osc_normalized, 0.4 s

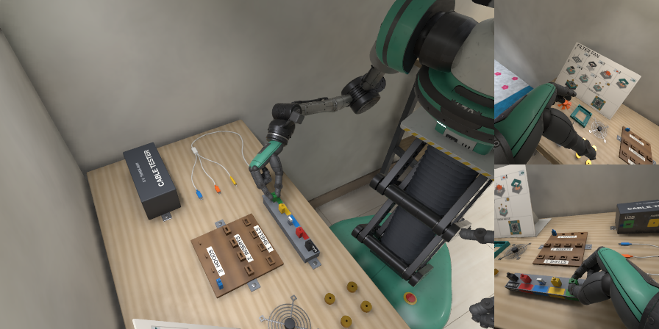R 465 -225 45, 21 69 -69, 95 -30 0, 0, tips 15 36 124, 16 55 126, 7 45 63, -10 42 56, -22 41 51. L 471 193 283, 45 -66 -60, -81 -59 4, 96, tips 15 12 123, 21 -106 124, 4 -106 125, -13 -107 122, -28 -104 102. Base. Camera 847 171 737, -42 -55 -73, -78 63 -2

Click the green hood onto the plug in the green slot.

[-0.002, -0.001, -0.029, 0.000, 0.000, 0.000, 0.99, 0.035, 0.191, -0.119, 0.045, -0.187, -0.132, 0.000, 0.000, 0.013, 0.003, 0.003, 0.003, 0.000, 0.000, 0.000, 0.000, 0.000, 0.000, 0.000, 0.000, 0.000, -1.00, 0.000, 0.000, 0.000, 0.000, 0.000, 0.000, 0.000, 0.000, 0.000, 0.000, 0.000, 0.000, 0.000, 0.000, 0.000, 0.000, 0.000, 0.000]
